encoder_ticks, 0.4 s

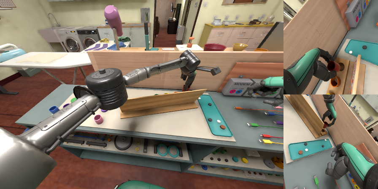R joints 63 77 -43 88 104 -70 -38, 530 -407 152, 0 1 -100, 73 68 1, 11, tips 17 28 106, 17 66 107, 6 43 74, -10 40 66, -21 39 60. L joints 94 -7 -83 47 61 -60 33, 648 -147 105, 0 2 -100, -90 43 1, 31, tips 15 -23 124, 24 -69 125, 6 -69 126, -10 -43 56, -22 -42 51. Torso joints 210. Base. Head 12 34. Camera 159 17 464, 71 17 -68, 20 -98 -3
2761,2925,1558,3053,3231,1248,1619,11,17,28,106,17,66,107,6,43,74,-10,40,66,-21,39,60,3112,1966,1100,2581,2742,1366,2423,31,15,-23,124,24,-69,125,6,-69,126,-10,-43,56,-22,-42,51,210,0,0,2048,2180,2430

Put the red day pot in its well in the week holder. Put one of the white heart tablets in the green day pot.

2744,2927,1556,3036,3243,1256,1579,11,17,28,106,17,66,107,6,44,74,-10,40,65,-21,39,59,3099,1938,1096,2538,2732,1392,2413,17,16,-35,121,23,-62,124,7,-64,124,-11,-43,56,-21,-41,52,210,0,0,2048,2179,2430
